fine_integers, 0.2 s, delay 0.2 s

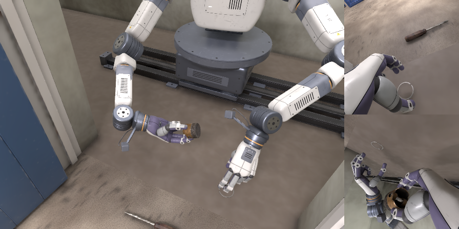R 565 -42 168, 0 92 38, -29 37 -88, 42, tips 15 18 124, 24 74 125, 6 76 126, -10 43 56, -22 41 51. L 633 109 72, -3 -27 -96, -99 11 0, 71, tips 15 -3 124, 24 -90 125, 6 -90 125, -10 -40 66, -21 -39 59. Base. Camera 1116 51 746, -72 -19 -67, -26 97 1
56529,-4174,16808,-11696,1749,2542,4241,1509,1758,12436,2361,7443,12508,624,7554,12573,-982,4337,5570,-2184,4148,5096,63342,10877,7212,19526,-21745,2703,7146,1538,-338,12404,2373,-8991,12516,606,-8977,12467,-995,-4018,6596,-2118,-3924,5933,0,0,0

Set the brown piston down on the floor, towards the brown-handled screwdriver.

56511,-4187,16853,-11694,1747,2541,2757,1687,4046,11940,2221,6197,12313,618,6479,12292,-993,4304,5570,-2131,4107,5140,61608,9285,10634,18906,-19313,4352,7086,1540,-291,12409,2374,-9015,12516,609,-8938,12466,-1001,-4021,6600,-2090,-3919,5933,2,2,3
